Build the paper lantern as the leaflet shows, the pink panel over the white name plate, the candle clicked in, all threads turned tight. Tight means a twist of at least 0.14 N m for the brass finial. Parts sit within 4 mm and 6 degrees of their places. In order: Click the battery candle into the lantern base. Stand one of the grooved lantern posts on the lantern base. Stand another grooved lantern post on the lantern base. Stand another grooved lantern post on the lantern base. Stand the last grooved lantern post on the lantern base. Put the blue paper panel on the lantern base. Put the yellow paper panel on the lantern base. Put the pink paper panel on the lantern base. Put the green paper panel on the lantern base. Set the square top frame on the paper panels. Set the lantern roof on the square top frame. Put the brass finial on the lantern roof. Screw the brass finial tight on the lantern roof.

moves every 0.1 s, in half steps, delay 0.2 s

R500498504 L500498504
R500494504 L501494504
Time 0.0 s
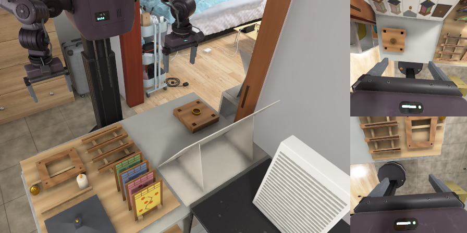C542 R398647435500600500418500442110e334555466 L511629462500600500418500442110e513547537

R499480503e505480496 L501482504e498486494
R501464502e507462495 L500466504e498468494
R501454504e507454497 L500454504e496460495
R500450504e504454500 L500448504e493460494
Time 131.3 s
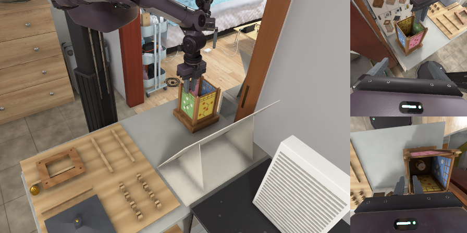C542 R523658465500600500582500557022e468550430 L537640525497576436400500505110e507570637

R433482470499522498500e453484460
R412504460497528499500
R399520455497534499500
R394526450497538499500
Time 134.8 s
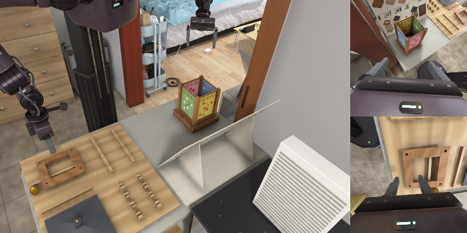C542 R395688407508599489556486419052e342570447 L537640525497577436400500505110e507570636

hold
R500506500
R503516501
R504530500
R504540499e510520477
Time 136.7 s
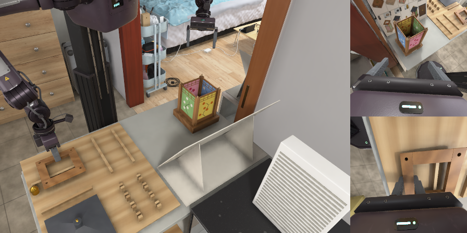C542 R397701406508599489556486419027e346577438 L537640525497576436400500505110e507570636

R512464510
R529452519500500500500e492490514
R546444532501500502500e494492507
R564440540501500502500e504500494
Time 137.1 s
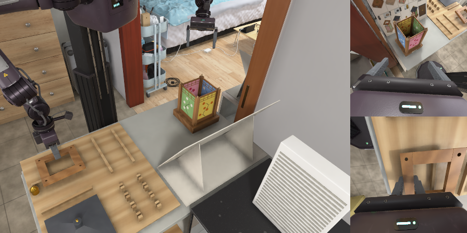C542 R398697407509599489556486419027e345574440 L537640525497577436400500505110e507570636

R579442549503500501500
R589444554503500501500e535496440
R592448557503500501500e560484411
R593452559503500503500e583490396
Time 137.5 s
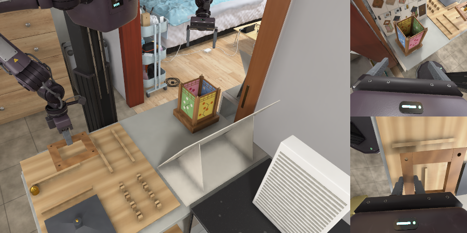C542 R409685414507599489556487418027e346574439 L537640525497576436400500505110e507570636

R594456563e603502395
R596456562503500501500e630502397
R594460563504500500500e650496409
R596460562e667488426 Le500502500
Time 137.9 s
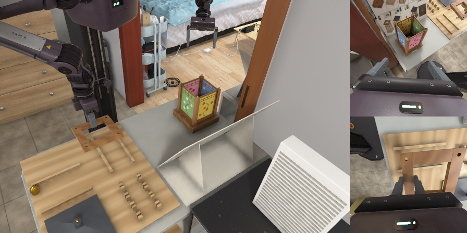C542 R433673428506599491557490418027e363572417 L537640525497577436400500505110e507569636

R598460561503500501500e677476448
R598462566e678470473
R598462561503500501500
R597462564503500501500e649466516
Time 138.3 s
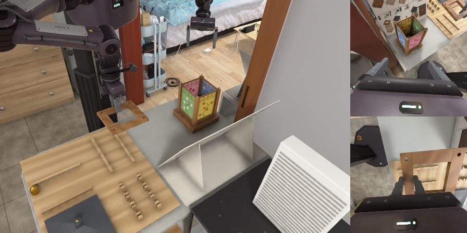C542 R452665440505600494557492418027e399570401 L537640525497577436400500505110e507570636

R595462565503500501500e635454530
R596462562503500501500e621452542
R598464561504500500500e608454553
R596466562e599456563
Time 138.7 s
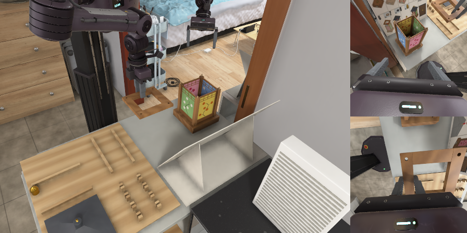C542 R476656455503600495557495418027e433561404 L537640525497577436400500505110e507571637

R597470559502500499500e589468567
R598474561503500501500e581484568
R596478562e573476575
R592484557502498499500e567478582
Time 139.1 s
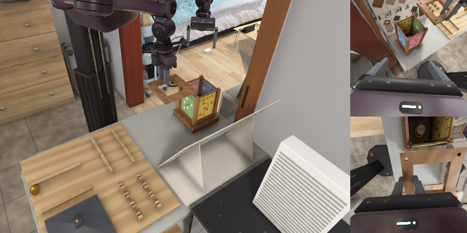C542 R499649469501600498557497418027e455552417 L537640525497576436400500505110e507570637

R580494549502498499500e554494569
R562504539502500499500e543510557
R540514526e530516540
R522520513
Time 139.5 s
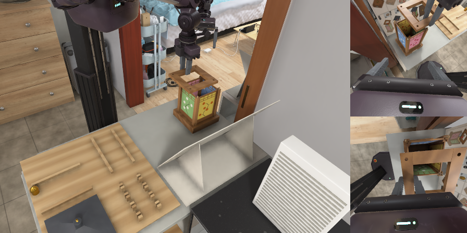C542 R520646482500600499557500418027e470549434 L537640526497576436400500505110e507570637

R507518506502500499500
R498514501
R497508497
hold
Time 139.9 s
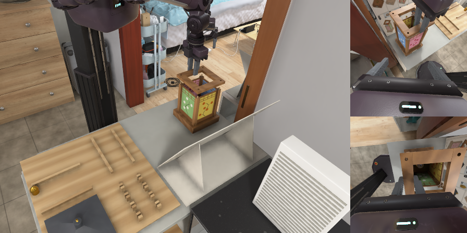C542 R526650486500600500557500418027e475552440 L537640525497576436400500505110e507570637

hold
hold
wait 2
R495498498
hold
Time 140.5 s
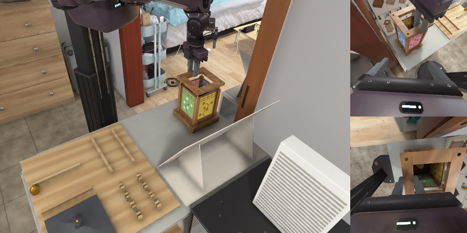C542 R526651486500600501557501418027e475553440 L537640525497576436400500505110e507570637

R495498498
hold
hold
hold
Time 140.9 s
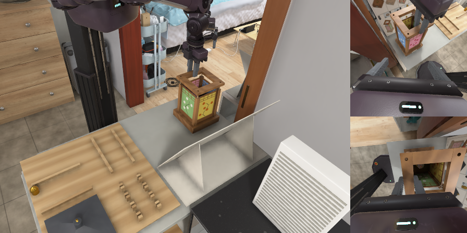C542 R526651485500600501557501418027e475553440 L537640525497576436400500505110e507570637

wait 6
R498502501
R498506501
R498508501
R498508501499500498500
R498508501
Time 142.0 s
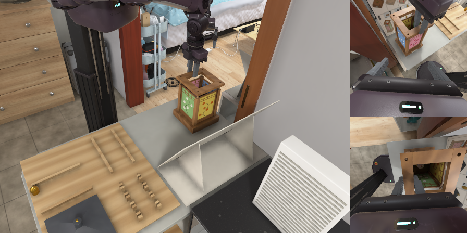C542 R526652486500600500557501418027e475553440 L537640525497576436400500505110e507570637

R498508501
R497508499
R496510500
R496510500
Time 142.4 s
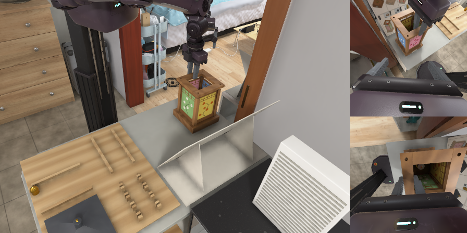C542 R527655486500600500557500418027e476555440 L537640525497576436400500505110e507570637

R497508499
R497506499
R497506499
hold
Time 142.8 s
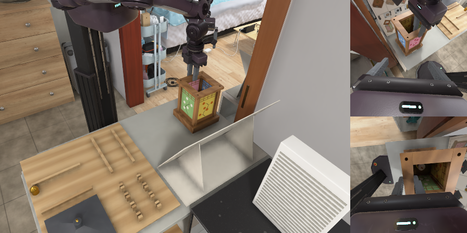C542 R527657486500600500557500418027e476556440 L537640525497576436400500505110e507570637

hold
R495500498500500500521
hold
R497500499
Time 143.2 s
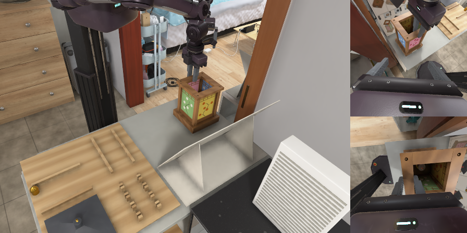C542 R527658486500600500557500418027e476557441 L537640525497576436400500505110e507570637

hold
hold
hold
hold
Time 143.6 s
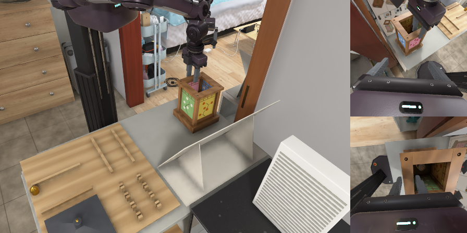C542 R527658486500600500557500418037e476557441 L537640525497576436400500505110e507570637

hold
R495490498
R493478494
R487470482500500500503
R476466464e477472472
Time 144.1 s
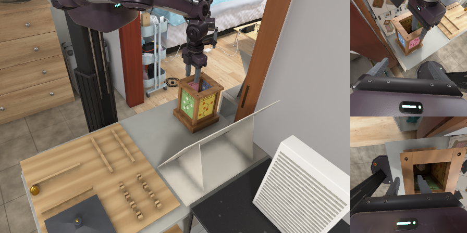C542 R526657486500600500557500418048e476556440 L537640525497576436400500505110e507570637

R464464443
R452464424
R444470408
R438478399e425480432
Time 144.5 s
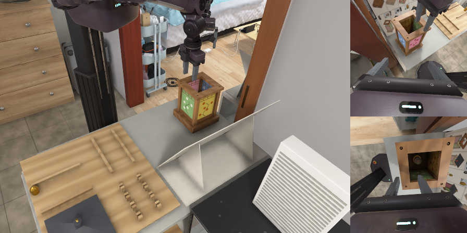C542 R522650478500600500557500418051e470551433 L537640525497576435400500505110e507570637

R435484396e418484437
R436488398e417490444
R436494398e415498451
R437500396e413504456
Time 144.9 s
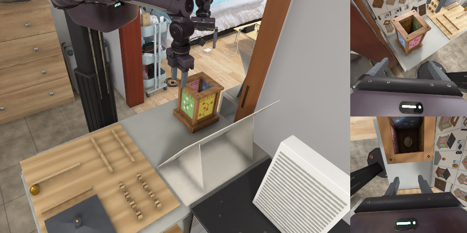C542 R509645457501600500557500418051e453546417 L537640525497576436400500505110e507570637

R435508396e416510463
R435512396e416514470
R437512396e419514477
R437512396
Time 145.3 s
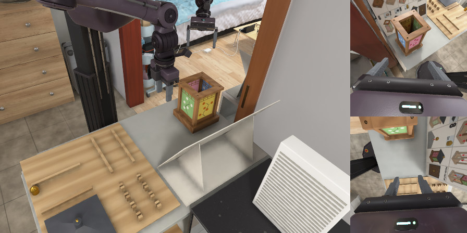C542 R496645434500600501557500418051e432547407 L537640525497576436400500505110e507570637

R438512397
R436514398e429538488
R436514398
R436514398
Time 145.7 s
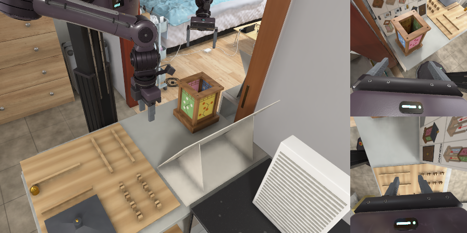C542 R482648410500600501557500418051e413552403 L537640525497576436400500505110e507571637

R438514397
R438516399
R439520401e481524501
R440526403e491526499
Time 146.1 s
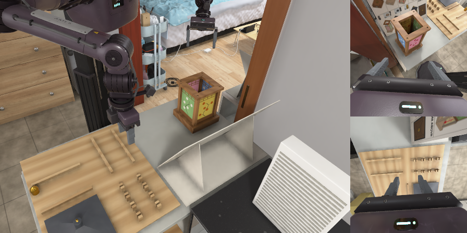C542 R468652387500600501557501418051e400559402 L537640525497576436400500505110e507570637

R442534404e501522497
R442540404e513518495
R443540406e525520493
R446542407e542524493
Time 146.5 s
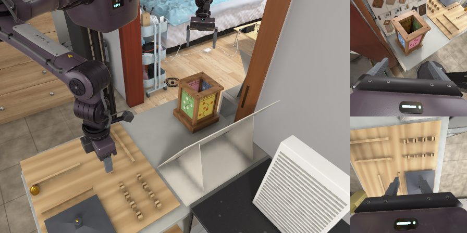C542 R455658365500600501557501418051e396564402 L537640525497576436400500505110e507570637

R453544420e551528494
R463544435e556532496
R472540455e552536495
R483534472e543530501
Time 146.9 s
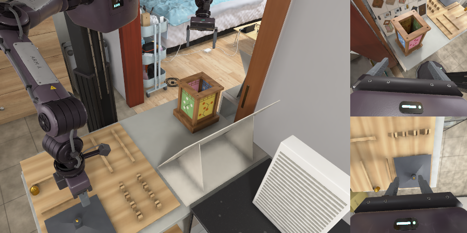C542 R442668344500600501557501418051e403569401 L537640525497577436400500505110e507571637

R491526488
R497516499
hold
hold
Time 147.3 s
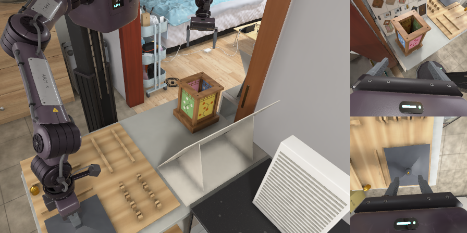C542 R438676337500600501557501418051e412575400 L537640525497577436400500505110e507571637

hold
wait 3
R500498504
R500498506
R501496508
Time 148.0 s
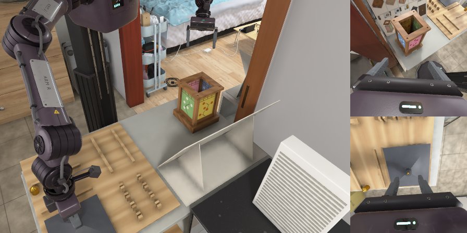C542 R438677337500600500557500418051e412576401 L537640525497577436400500505110e507571637

hold
hold
R499500503
R499506503
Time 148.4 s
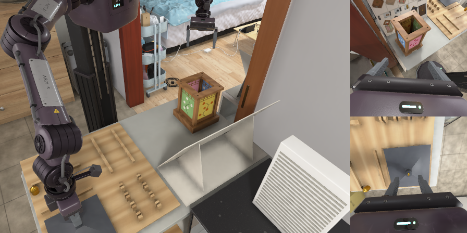C542 R438677337500600500557500418051e411576400 L537640525497577436400500505110e507571637

R500512504
R500524506
R502534506
R500536506
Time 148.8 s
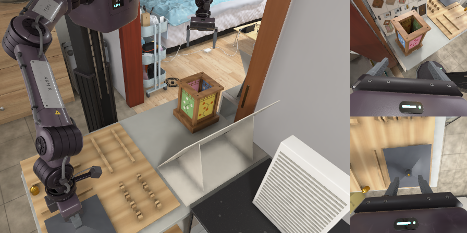C542 R438679337500600500557500418051e412577401 L537640525497577436400500505110e507571637

R500532504500500500460
R499524503500500500460
R499516503498500501460
hold
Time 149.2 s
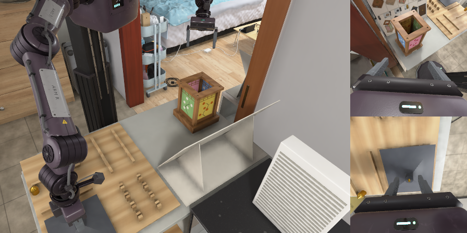C542 R439687338500600501557501418051e416582401 L537640525497577436400500505110e507571637

R498498505500500500460
R497496503500500500470
hold
hold
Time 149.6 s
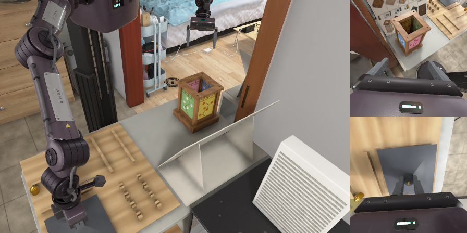C542 R439689338500600500557501418023e417584402 L537640525497577436400500505110e507571637

hold
R500486504
R501474508
R504460518
R511450534
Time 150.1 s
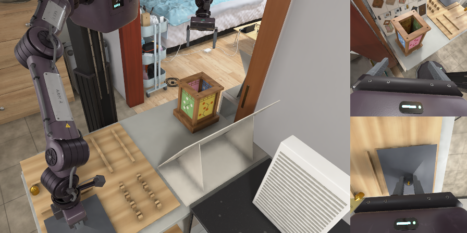C542 R439689338499600500557501418023e416583402 L537640525497577436400500505110e507571637

R519442557
R527440577
R535442594
R541446602
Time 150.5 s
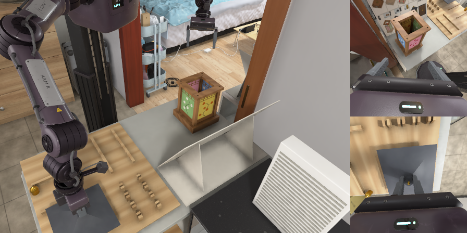C542 R441679345499600500557500418023e405574401 L537640525497577436400500505110e507571637

R543450608
R545452607
R550454605
R557456605502500499500e514488497
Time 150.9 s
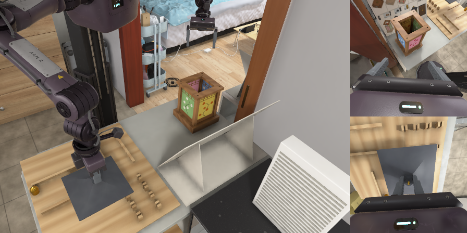C542 R450667366500600499557500418023e392571403 L537640525497577436400500505110e507571637

R560460603e530484495
R564462602e548486491
R568464600e558484489
R570464600e574472491
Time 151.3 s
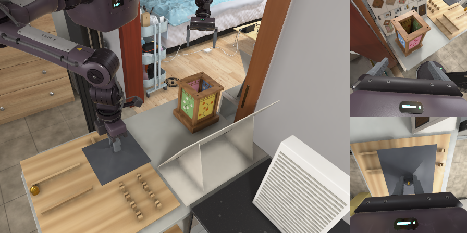C542 R462658388500600500557500418023e393568402 L537640525497577436400500505110e507570636

R565464599e580458496
R565462599e587448504
R565464597e594446511
R565464597e598446521
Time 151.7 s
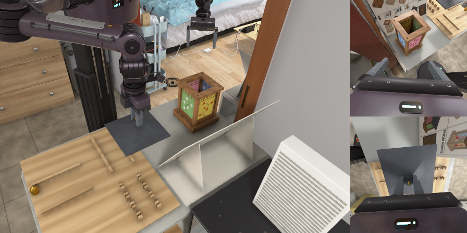C542 R478650410500600500557500418023e408562401 L537640525497577436400500505110e507570637

R566464597e599450529
R566464597e598454538
R571466593e596464545
R574470589e596476551
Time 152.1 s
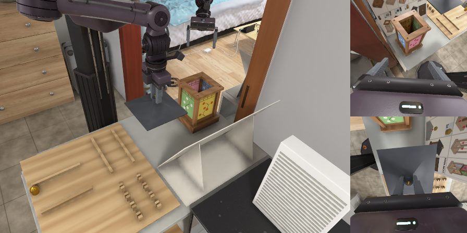C542 R493643432500600500557500418023e428550405 L537640525497576436400500505110e507570637

R578474588e595486558
R583478584e591476572
R585480579e586476581
R584482575e578490582
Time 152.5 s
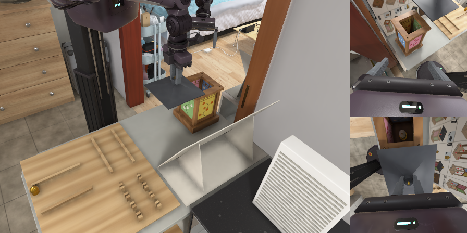C542 R510636452500600500557500418023e450544416 L537640525497576436400500505110e507570637

R570494566e566506573
R555506550
R536514533
R520520518
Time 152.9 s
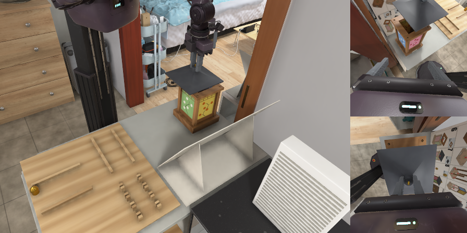C542 R528634469499600500557500418023e467541434 L537640526497576436400500505110e507571637

R507518506
R498514501
R495506498
hold
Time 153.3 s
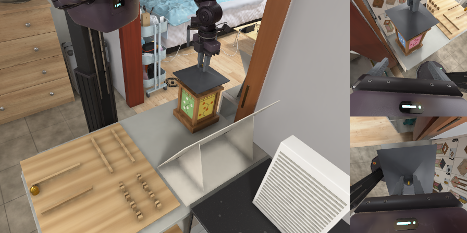C542 R535638474500600500557500418023e472545440 L537640525497576436400500505110e507570637

hold
hold
R497498499
hold
hold
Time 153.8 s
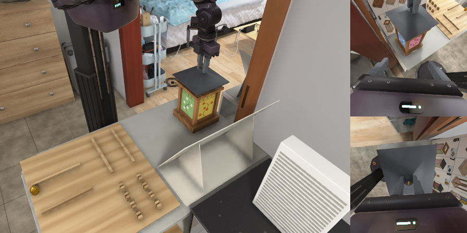C542 R535639474500600500557500418023e472545440 L537640525497576436400500505110e507570637

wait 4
R497500499
R497504499
R496506500
R496508500
R497508497
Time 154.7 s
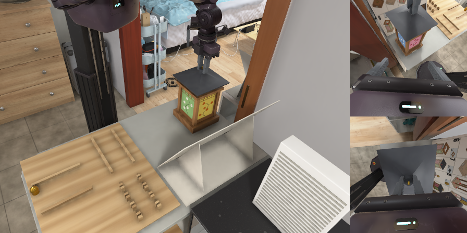C542 R535640474500600500557500418023e473546440 L537640525497576436400500505110e507570637

R497506499
R497506499
R496508500
R496508500
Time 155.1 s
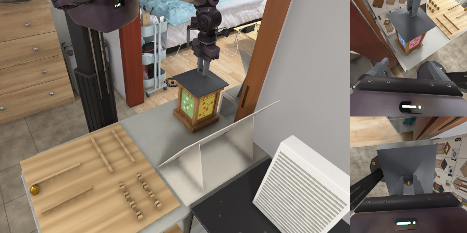C542 R535642474500600500557500418023e473547440 L537640525497576436400500505110e507570637

R496506500
R496506500
R496506500
hold
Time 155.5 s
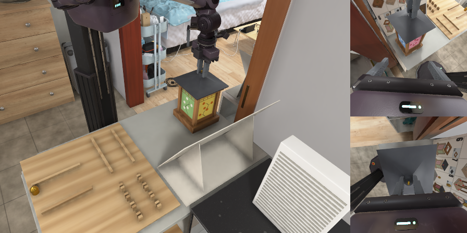C542 R535644474500600500557500418023e473548439 L537640525497576436400500505110e507570637

hold
R497500499500500500523
hold
hold
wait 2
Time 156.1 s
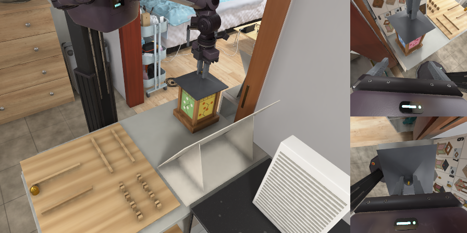C542 R535645474500600500557500418024e474549440 L537640525497576436400500505110e507570637

hold
hold
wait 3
R494500496
hold
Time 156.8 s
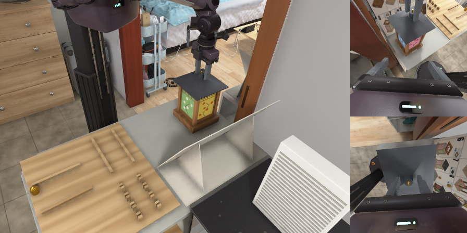C542 R535645474500600500557500418046e474549440 L537640525497576436400500505110e507570637

hold
R495498498
R496488500
R496476500
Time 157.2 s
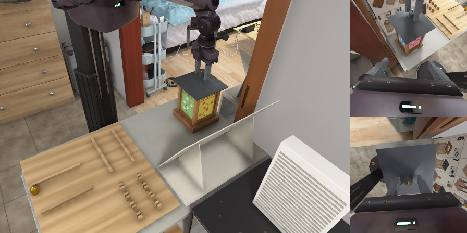C542 R535646474500600500557500418046e474549439 L537640525497576436400500505110e507570637

R490466495500498500500
R482462487500496500500e486474492
R465468475500492500500e474472476
R445480463500486500500e461480459
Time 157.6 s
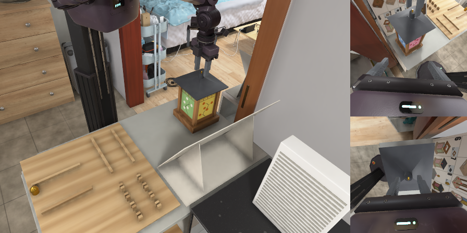C542 R533640473500600500558500419046e472547438 L537640525497576436400500505110e507570637

R426500447500482500500e449488444
R413516434500478500500
R406526433500476500500
R404530432500476500500
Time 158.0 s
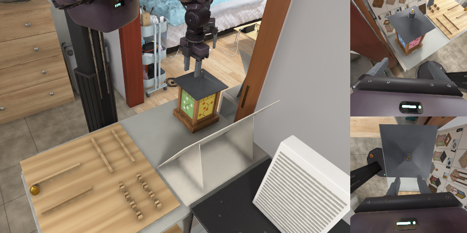C542 R521638463500600500567500426046e463542429 L537640525497576436400500505110e507570637

R404530432501476502500e421506444
R402530432501476502500e415506451
R404530432500476500500e408528449
R403532430500476500500e401540452
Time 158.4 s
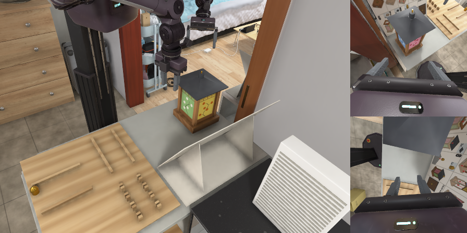C542 R500645448500600500580500440046e445543414 L537640525497576436400500505110e507570637

R400532429500476500500e391548460
R403530430498476501500e388554470
R404530432498474501500e382556482
R404530432500474500500e377558497
